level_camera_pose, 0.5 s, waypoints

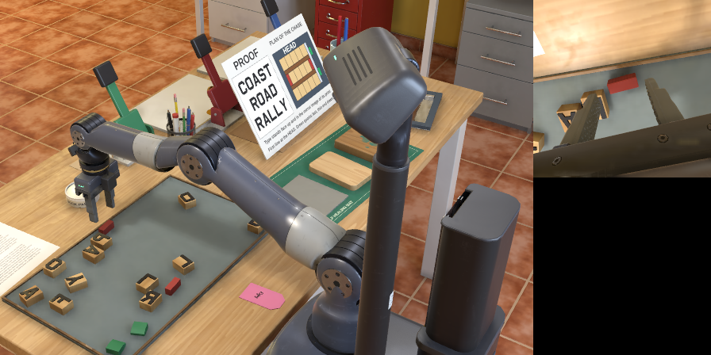R -399 1117 1470, 0 100 0, 45 0 89, 55. Base. Camera 1189, 0 57 82, 100 0 0
R400779618500600500545500589055 B500500500

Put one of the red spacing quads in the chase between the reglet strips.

R399786618500600500545500589050
